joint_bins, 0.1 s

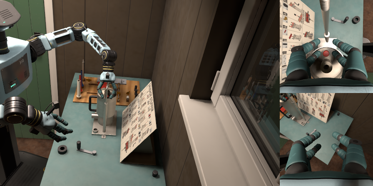R joints 83 74 -57 98 -70 75 -114, 534 -290 1147, 46 54 -71, 76 -64 0, 28, tips 19 -22 131, 19 22 131, -19 22 131, -19 -23 131. L joints 114 51 -113 94 -58 59 -129, 546 156 1019, 18 -48 -86, -95 -30 -3, 30, tips 19 23 131, 19 -23 131, -19 -23 131, -19 24 131. Torso joints 676. Base. Camera 918 -950 1870, -14 81 -57, 96 26 13

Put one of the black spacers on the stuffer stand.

128 128 128 128 128 128 128 65 128 128 128 128 128 128 128 128 128 128 128 128 131 128 130 125 130 134 130 67 128 128 128 128 128 128 128 128 128 128 128 128 128 128 128 128
